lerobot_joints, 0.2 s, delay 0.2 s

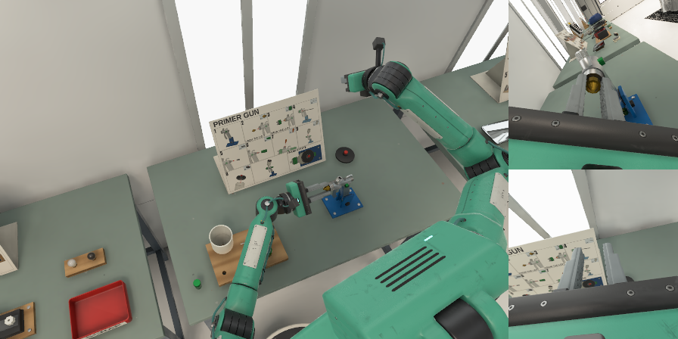R joints 41 65 -18 114 -135 83 42, 635 -485 447, 75 -20 -63, -26 -97 0, 26. L joints 28 -10 -49 67 -76 53 -128, 476 -314 176, -20 -98 1, -74 15 -66, 19. Torso joints 818. Base. Camera 113 189 1180, 46 -29 -84, -55 -84 -1
{"right_j1.pos": 41.1, "right_j2.pos": 64.5, "right_j3.pos": -18.4, "right_j4.pos": 114.3, "right_j5.pos": -135.2, "right_j6.pos": 83.4, "right_j7.pos": 41.8, "right_grip.pos": 24, "left_j1.pos": 28.4, "left_j2.pos": -9.7, "left_j3.pos": -49.3, "left_j4.pos": 66.6, "left_j5.pos": -75.9, "left_j6.pos": 52.8, "left_j7.pos": -128.4, "left_grip.pos": 17, "t1.pos": 818.0, "forward.pos": 0.0, "left.pos": 0.0, "turn_left.pos": 0.0}

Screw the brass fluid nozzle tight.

{"right_j1.pos": 41.1, "right_j2.pos": 64.5, "right_j3.pos": -18.4, "right_j4.pos": 114.3, "right_j5.pos": -135.2, "right_j6.pos": 83.4, "right_j7.pos": 41.8, "right_grip.pos": 24, "left_j1.pos": 28.5, "left_j2.pos": -9.7, "left_j3.pos": -49.3, "left_j4.pos": 66.6, "left_j5.pos": -75.9, "left_j6.pos": 52.8, "left_j7.pos": -128.3, "left_grip.pos": 31, "t1.pos": 818.0, "forward.pos": 0.0, "left.pos": 0.1, "turn_left.pos": 0.0}
